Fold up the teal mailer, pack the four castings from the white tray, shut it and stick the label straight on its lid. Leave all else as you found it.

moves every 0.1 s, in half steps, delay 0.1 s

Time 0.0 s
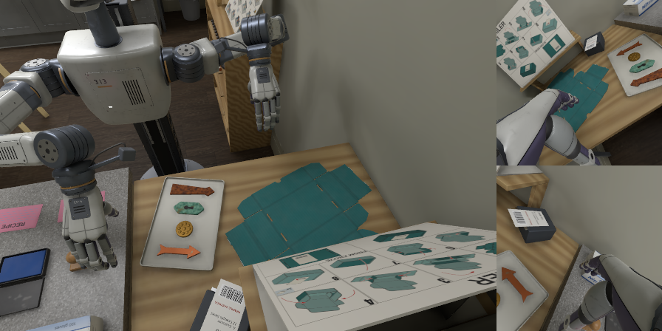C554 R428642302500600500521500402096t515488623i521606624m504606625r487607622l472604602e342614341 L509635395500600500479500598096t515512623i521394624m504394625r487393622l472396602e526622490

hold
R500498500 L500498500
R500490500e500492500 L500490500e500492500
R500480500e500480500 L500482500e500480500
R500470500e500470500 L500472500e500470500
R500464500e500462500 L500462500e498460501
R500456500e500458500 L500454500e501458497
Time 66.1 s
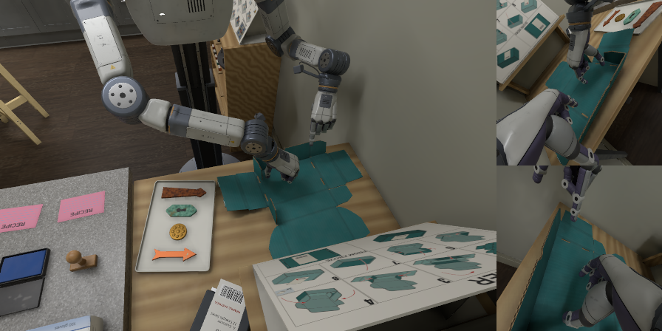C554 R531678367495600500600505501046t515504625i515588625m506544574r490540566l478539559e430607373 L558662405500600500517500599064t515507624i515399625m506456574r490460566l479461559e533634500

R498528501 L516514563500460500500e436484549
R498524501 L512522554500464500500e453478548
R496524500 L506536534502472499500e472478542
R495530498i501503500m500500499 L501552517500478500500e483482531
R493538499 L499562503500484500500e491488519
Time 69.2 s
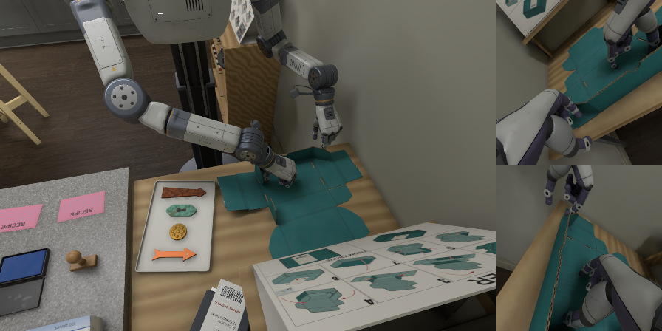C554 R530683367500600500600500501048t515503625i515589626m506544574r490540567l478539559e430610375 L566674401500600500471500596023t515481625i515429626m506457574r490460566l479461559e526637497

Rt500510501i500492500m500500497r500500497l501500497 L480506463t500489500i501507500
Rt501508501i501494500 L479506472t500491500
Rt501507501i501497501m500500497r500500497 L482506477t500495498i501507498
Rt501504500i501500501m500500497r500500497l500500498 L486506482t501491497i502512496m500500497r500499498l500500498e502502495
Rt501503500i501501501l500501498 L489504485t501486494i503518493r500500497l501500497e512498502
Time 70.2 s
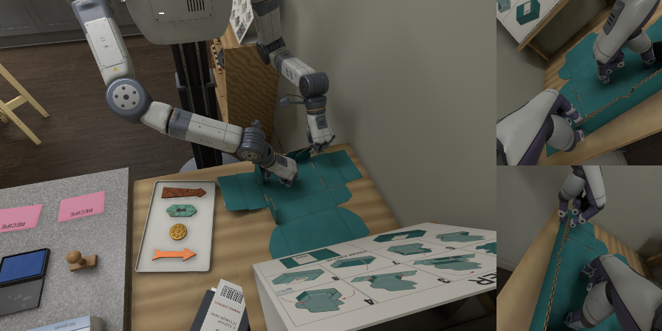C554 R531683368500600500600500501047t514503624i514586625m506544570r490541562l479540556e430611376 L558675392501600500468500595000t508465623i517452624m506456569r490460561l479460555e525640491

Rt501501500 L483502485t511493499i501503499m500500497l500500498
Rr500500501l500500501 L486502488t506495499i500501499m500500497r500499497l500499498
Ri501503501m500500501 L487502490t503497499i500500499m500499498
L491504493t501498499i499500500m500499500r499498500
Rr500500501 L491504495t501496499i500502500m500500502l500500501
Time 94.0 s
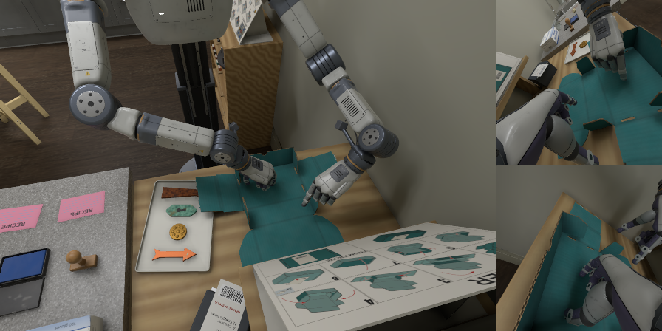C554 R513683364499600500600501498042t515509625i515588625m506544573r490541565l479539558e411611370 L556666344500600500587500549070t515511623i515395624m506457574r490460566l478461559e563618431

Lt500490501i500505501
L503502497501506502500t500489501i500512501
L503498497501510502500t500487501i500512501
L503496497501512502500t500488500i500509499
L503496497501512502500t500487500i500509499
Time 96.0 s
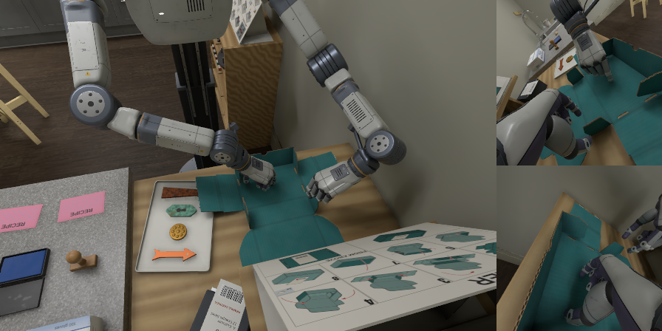C554 R513683364499600500600501498042t515508625i515588625m506544573r490541565l479539558e411611370 L556665344497600499597503525026t515482624i515425626m506456574r490460566l479461560e562614424

L502520495
hold
hold
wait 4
L500504496
hold
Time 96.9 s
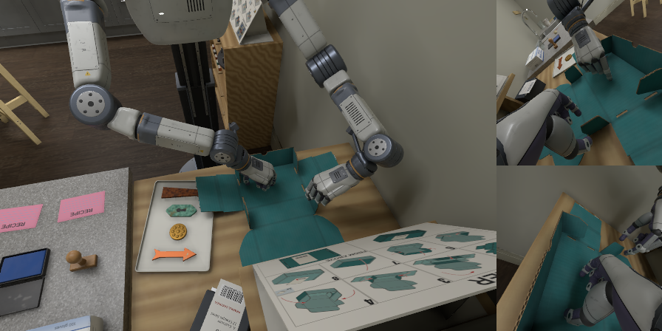C554 R513683364499600500600501498042t515508625i515588625m506544573r490541565l479539558e411611370 L555667344497600499597503525026t515482624i515425626m506456574r490460566l479461560e561615424

hold
L505504496
hold
Lt500495501i500506500
L502512495
L502520495t500495500i500506500
L502526495t500494500i500507500
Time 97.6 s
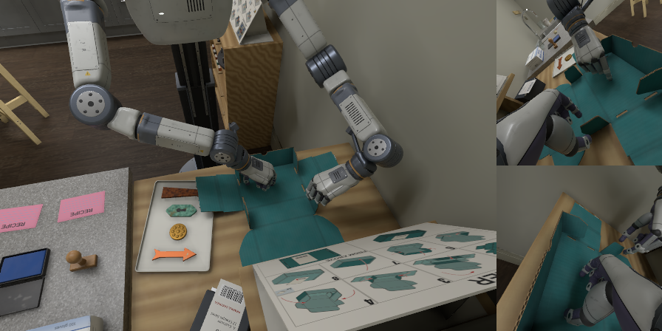C554 R513683364499600500600501498042t515508625i515588625m506544573r490541565l479539558e411611370 L555668344497600499597503525020t515478625i515429626m506456574r490460566l479461560e561615424

L502526495t500494500i500506500
L502526495t500495500i500507500
L502524495501502502500t500495500i501507500
L503518497t500495500i501507500
Lt500495500i501507500
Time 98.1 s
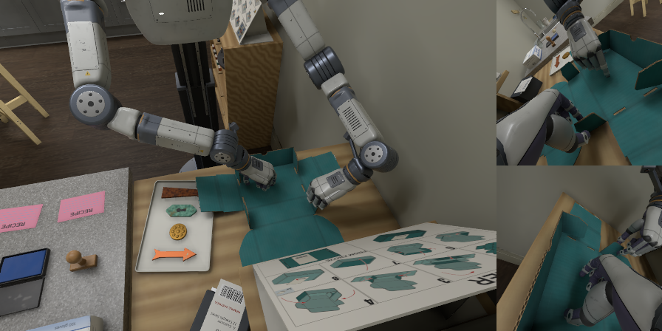C554 R513683364499600500600501498042t515508625i515588625m506544573r490541565l479539558e411611370 L555673344496600499597504524008t515470625i516439626m506456574r490460566l479461560e560616423

L503506497t500495500i501507500
Lt500494500i501507500
Lt499494499i500506499
Lt499494500i500504499
Lt500498499i500503499
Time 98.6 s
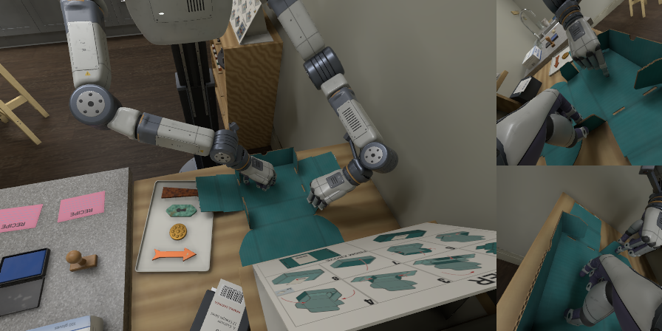C554 R513683364499600500600501498042t515508625i515588625m506544573r490541565l479539558e411611370 L555674344496600499597504524000t515463625i516448626m506456574r490460566l479461560e559616422

Lt501490496i502511496m500500499r500500498l500500499
Lt502483493i504519492m500500497r500500497l500500497
Lt502478491i504523490l501500497
Lm500500497r500500497
Lm500500497r500500497l501499497
Lm500500497
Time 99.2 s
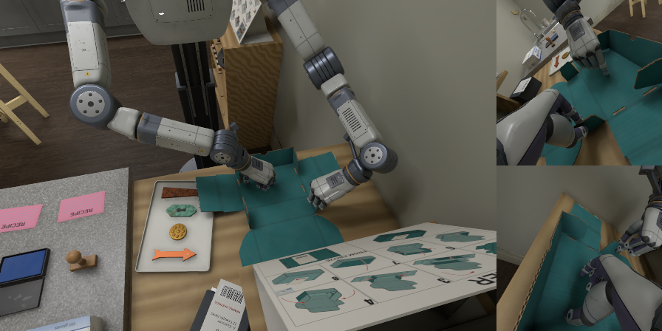C554 R513683364499600500600501498042t515508625i515588625m506544573r490541565l479539558e411611370 L555674344496600499597504524000t515462624i517450625m506456572r490460564l479461557e559616422

L500500500497500497500t502478491i503520491m500500497r500500497
L497494508492498491500m500500497r500500497l500500498
L493490518484498487500
L493488525478500490500m500500497r500499497l500500498
L494488531477500492500
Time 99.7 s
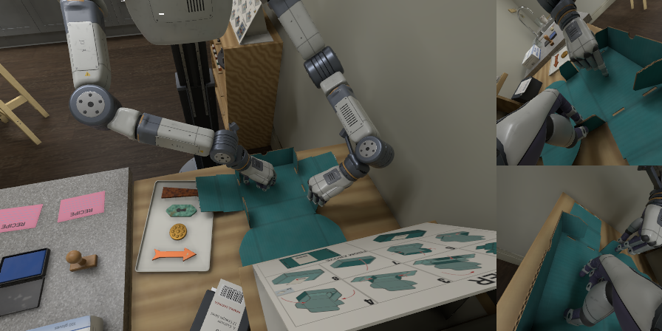C554 R513683364499600500600501498042t515508625i515588625m506544573r490541565l479539558e411611370 L554672346501600494597500525000t515462624i517450625m506456567r491460559l479460553e561619429

L493490535475500493500
L492494538475500493500t503478491m500499498r499499499l500499499
L488498538476498490500
L485502537479492487500
L483506536479486485500t504478491r500499499l500499499
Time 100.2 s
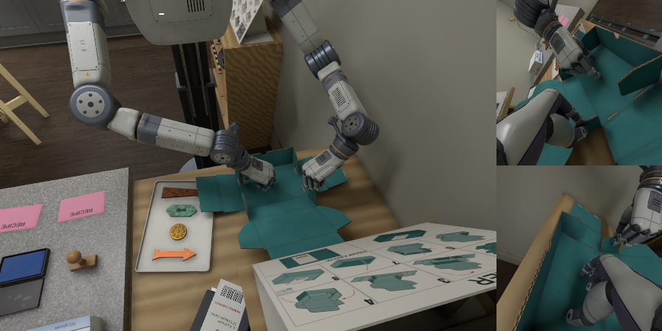C554 R513683364499600500600501498043t515508625i515588625m506544573r490541565l479539558e411611370 L552670353508596473597499526000t514462624i517450625m506455563r490458557l479459552e565624448

L482510534480482484500
L480514530481476486500
L478516525483470490500
L478518520482466493500
L478518516482464494500
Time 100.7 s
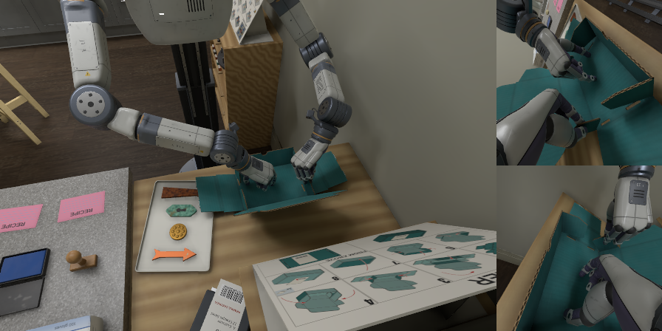C554 R513683364499600500600501498043t515508625i515588625m506544573r490541565l479539558e411611370 L548671360525588460590493542000t514462624i517450625m506455563r490458556l478458551e562628467

L479518511484462498500t506478491
L480518509486464504500
L483518505487466505500
R488526498 L486516504492474506500
R488500498 L492512501
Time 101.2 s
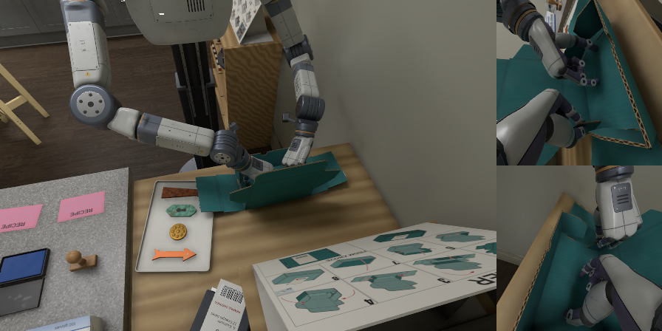C554 R513683364499600500600501498043t515508625i515588625m506544573r490541565l479539558e411611370 L545674362538582458574500567000t513462624i518450625m506455563r490458556l478458551e548635478

R491468499 Lt507478491
R497434499t500498500i500499501m500500501r500500501l500500501
R502410499 L499508503
R500404500e492452471
R500424500
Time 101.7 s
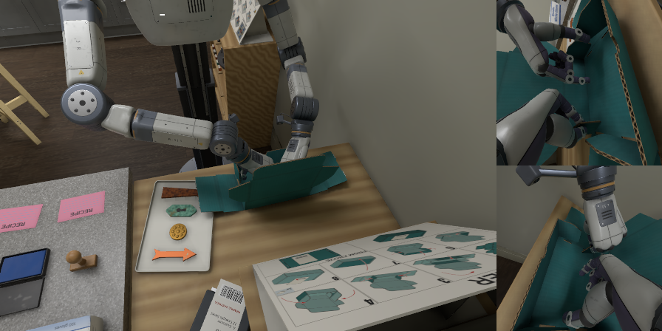C554 R511673364495600501600505497049t515503625i515591626m506544574r490541565l479539559e409606366 L544675362539582458570503572000t514462624i518450625m506455563r490458556l478458551e544637479

R500460500 Lt508478491i503519491
R500490500
hold
hold
hold
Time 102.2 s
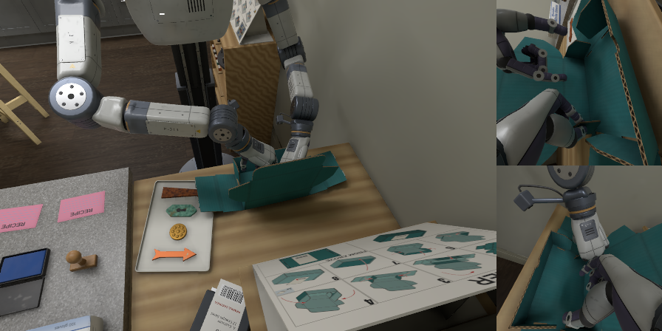C554 R511662364495600501600505497049t515503625i515591626m506544574r490541566l479539559e408601363 L544675362539582458570503572000t514461624i517450625m506455563r490458556l478458551e544637479

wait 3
R502502499
hold
Lt509478491
hold
R495500498500502500500t500492500i500508500
R471486493500514496500t500485499i500513499
R442474486499528492500i500513498
R424470480498538490500
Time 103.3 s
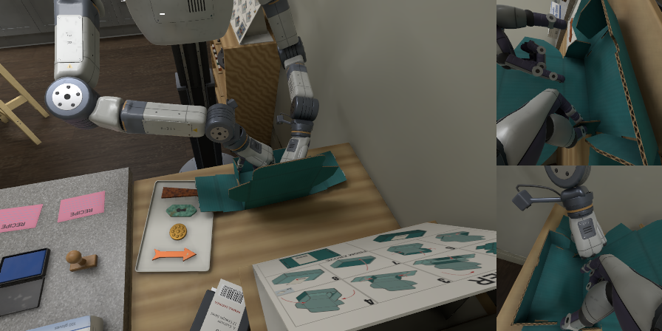C554 R508661363496600501600504492064t515493624i515601625m506544574r490541566l479539559e406601363 L544675362539582458570503572000t514461624i517450625m506455563r490458556l478458551e544637479

R421478477499542494500 L498508501502498499500
R424484476501544497500
R427490477500542500500t500499500 L501508502
R429494480500542500500
R430500484501540497500
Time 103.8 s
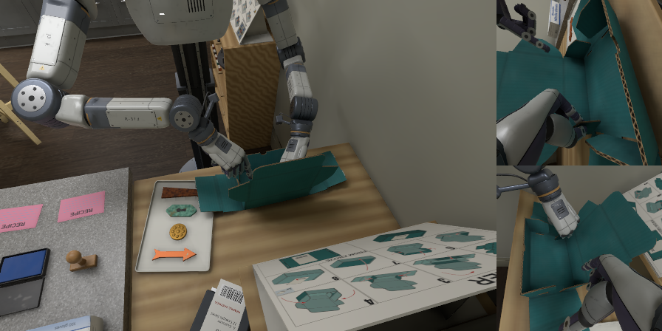C554 R490656358501600500591500458072t515488623i515606624m506544574r490541566l479539559e386604366 L543675362540582459569503572000t514461624i517450625m506455563r490458556l478458551e543637479

R431506490504540494500e438514528 L501510502
R434514498508538492500e436516534 L499512503
R436522508509538490500e435520541 L500512504t510478491
R438530513510538487500 L500512504
R440532517511538485500
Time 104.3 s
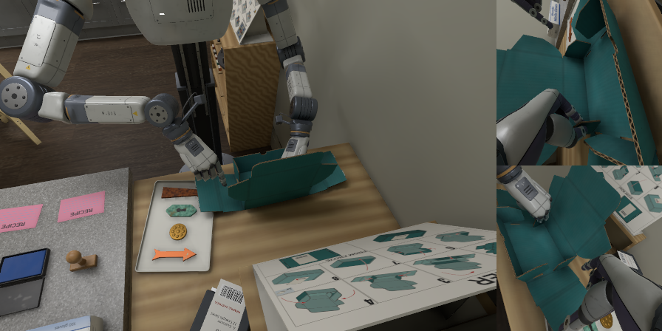C554 R474659358508600504572497431072t515488623i515606624m506544574r490541566l479539559e370608374 L543675363540582459569503572000t515461624i517450625m506455563r490458556l478458551e543637480

R442534516510536483500 L501510502
R442534516510536483500
R442534516510536483500
R445532515510536483500
R449534513510534483500
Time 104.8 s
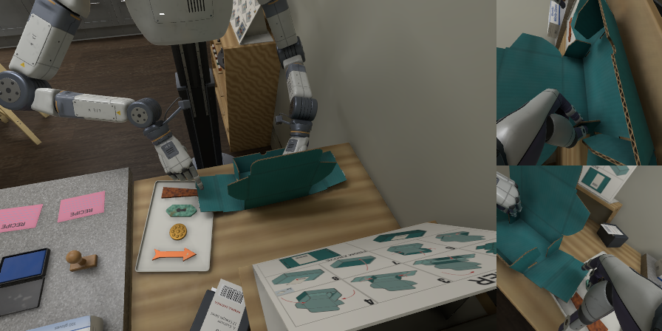C554 R460666362524597508547495412072t515488623i515606624m506544574r490541566l479539559e355613388 L543675363540582459569503572000t515461624i517450625m506455563r490458556l478458551e543637480

R462542512510528487500
R478550509507520491500e486514534
R495560504
R505564502
R507544501
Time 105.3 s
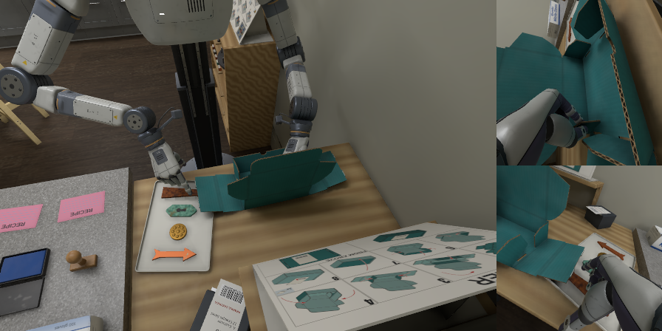C554 R454678364534594508531497405072t515488623i515606624m506544574r490541566l479539559e349617399 L543676363540582459569503572000t515461624i517450625m506455563r490458556l478458551e543637480

R503520501
hold
R500500500
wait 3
R501498497
hold
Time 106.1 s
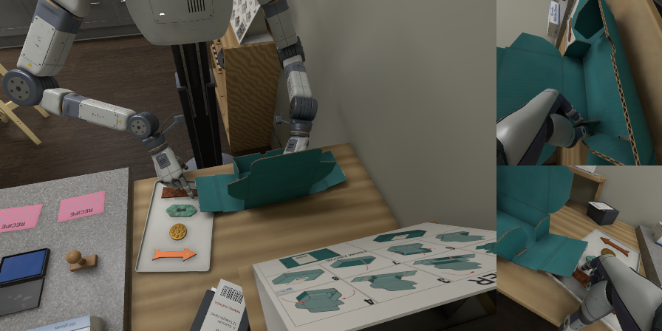C554 R455682364534594508531497405072t515488623i515606624m506544574r490541566l479539559e351619401 L543676363540582459569503572000t515461624i517450625m506455563r490458556l478458551e543637480

hold
hold
R512502503
R522500506
R525492507496502495500
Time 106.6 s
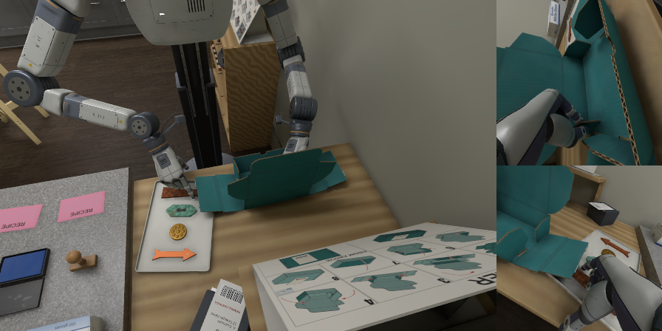C554 R455682364534594508531497405072t515488623i515606624m506544574r490541566l479539559e351619400 L543676363540582459569503572000t515461624i517450625m506455563r490458556l478458551e543637480

R518482506489504489500
R511476506485504485500
R511474506484504483500
R520466507480504478500
R533460510475506472500e504526550
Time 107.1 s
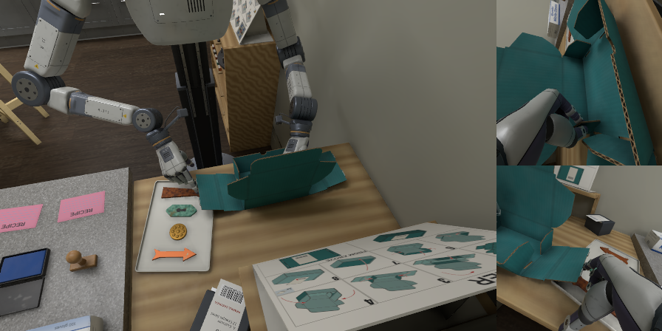C554 R460677365542591499528486405072t515488623i515606624m506544574r490541566l479539559e352623405 L543676363540582459569503572000t515461624i517450625m506455563r490458556l478458551e543637480

R542458512471504469500
R549462514470504469500
R558472514468502470500
R565482516468502470500i501500500e554550575
R572492517470500471500
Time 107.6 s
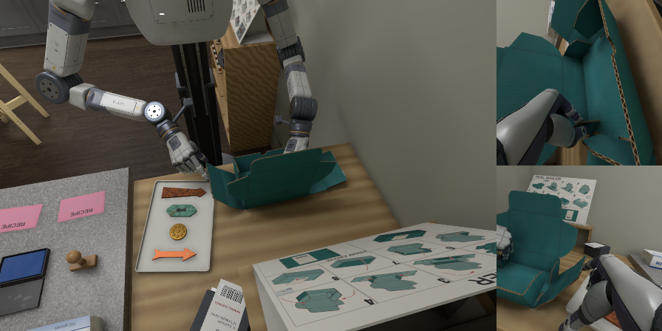C554 R470668367561576478518459410072t515488623i515606624m506544574r490541566l479539559e356631419 L543676363540582459569503572000t516461624i517450625m506455563r490458556l478458551e543637480

R577500517475500472500
R580508518480502474500
R575512518484504478500
R550508511490502487500
Ri501498501
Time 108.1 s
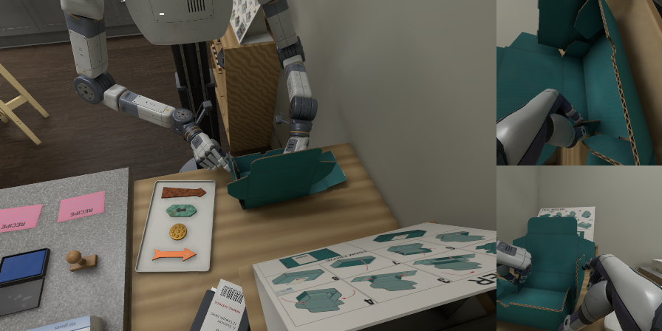C554 R490667371576554463504439421072t515488623i515607623m506544574r490541566l479539559e374641432 L543676363540582459569503572000t515461624i517450625m506455563r490458556l478458551e543637480

R504500498
R500500500500500500500
hold
hold
R504498498506494493500t500505502i500495502
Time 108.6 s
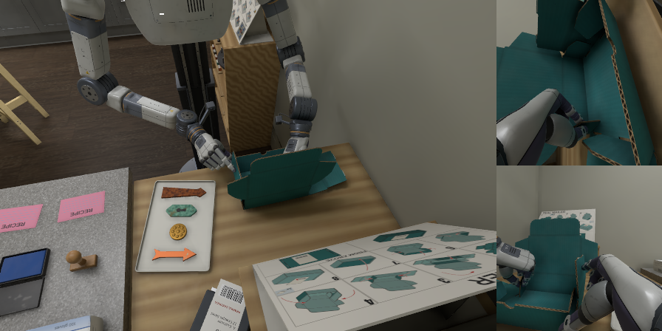C554 R491667372576552462504438421072t515488623i516606624m506544574r490541566l479539559e377642432 L543676363540582459569503572000t516461624i517450625m506455563r490458556l478458551e543637480

R507494497513490486500
R508494494516486480500t500504501
R512496497517484480500t500504500i500495501
R514498498514486481500t500507502i499492502
R522498500512488482500t501514503i500487503m500500497r500500497l500500498
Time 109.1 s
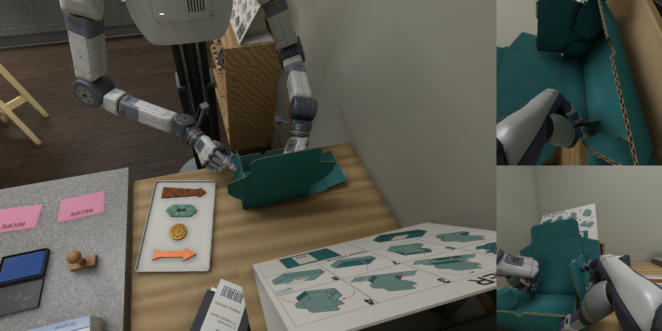C554 R493666372585546473504445416065t515492624i515601625m506544574r490541566l479539559e375641427 L543676363540582459569503572000t515461624i517450625m506455563r490458556l478458551e543637480

R525504502507488486500t501517503i501484503l501500497
R527508502504486490500t501515502i501485502m500500497
R528508504502484495500t500511501m500500497r500500497l501501497e508486431
R520508500502486499500t500508500i500490501m500500497e503478414
R510508498501490502500m500500497r500500497l500500498e500480433
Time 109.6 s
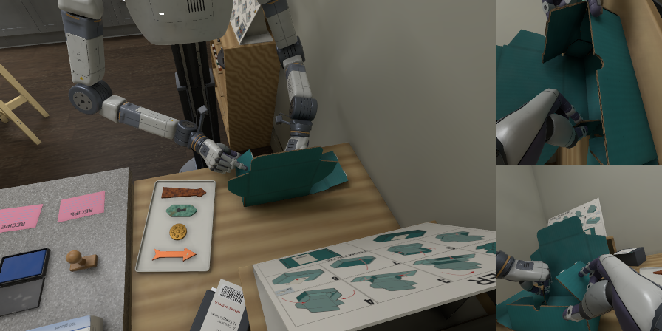C554 R499666373592537487508449414042t515509627i515587628m506544570r490541562l479540556e377640418 L543676363540582459569502572000t516462624i517450625m506455563r490458556l478458551e543637480

Rt500503499i500495500m500500497r500500497l500500498
Rt499501500i500497500m500500497l500500498
Rt499500500i500499500m500500497r500501497l500501498
Rt499498499i500501499m500500497l500501498
R504504498t499495499i500504499m500501498
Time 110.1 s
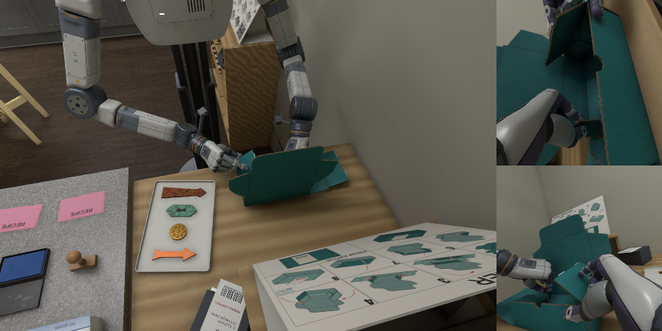C554 R500667373592538489511450414042t516509627i515587628m506544565r490541558l479540553e376637409 L544676363540582459569502572000t516461624i517450625m506455563r490458556l478458551e543637480

R512508503502496504500t499494499i500504499r499501500l500501500 L498510501
R521512508503492507500t499496499m500500501r499501501l500500501 L498512501
R527510508505490511500t499497499i499502499m500500503r500500502l500500502
R527506506505490511500t500498499i500501499m500499504r500500503l501499503
R519502503i500501500m500500504r500499503l501499503
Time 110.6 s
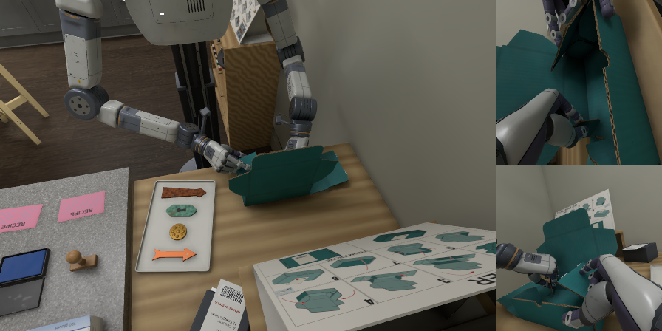C554 R503669374591542495517452414052t515501625i515594626m506544565r490542558l478541553e378637409 L543676363540582459569503572000t516461624i517450625m506455563r490458556l478458551e543637480

Rt500496500i500502500m500500504r500499503l501499503
Ri500502500m500500503r500499503
R504502498501500502500t500495500i500503500m500500506r500499506l500499504 Lt507478491
Rm500500503
R504504498i500502500m500500504r500500504l500500502
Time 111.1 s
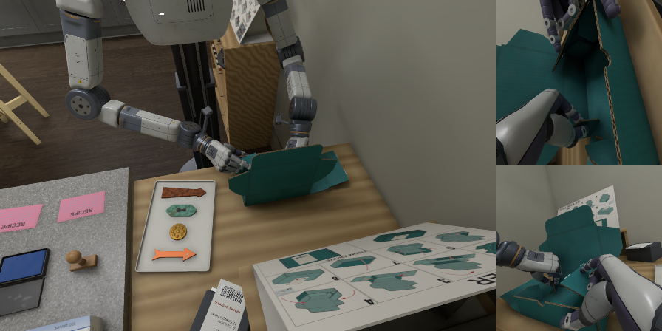C554 R504668375590544496519453414060t515496625i515598626m506544571r490540563l479539558e379638409 L543676363540582459569502572000t516462624i517450625m506455563r490458556l478458551e543637480

Ri499500500m500500504r500500504l500500501
R506504498501498502500t500504500i499496500
R507506495508494509500t500511500i500488500m500500502r500500502
R510504493516488517500t500508500i500490500
R510504493519486520500t500503501i500495501m500500499r500501501
